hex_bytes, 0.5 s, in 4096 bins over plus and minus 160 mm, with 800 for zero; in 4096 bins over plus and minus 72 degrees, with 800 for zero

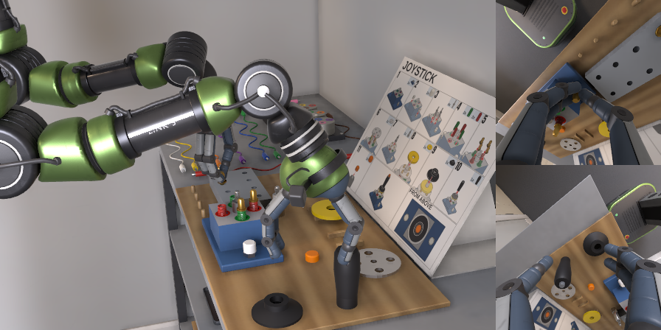R 60 460 819, -7 100 2, -96 -7 28, 76, tips 0 -47 146, 12 46 147, -12 46 147. L -81 490 1187, 1 99 -11, 57 8 82, 0, tips 0 9 145, 12 -5 145, -12 -13 147. Base. Camera 601, -2 37 93, 100 6 0

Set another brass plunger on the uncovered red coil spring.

8077FB80380080080063E8008008008008008008008008005DD5177C8800800800FFF800800800800800800800800800800800800
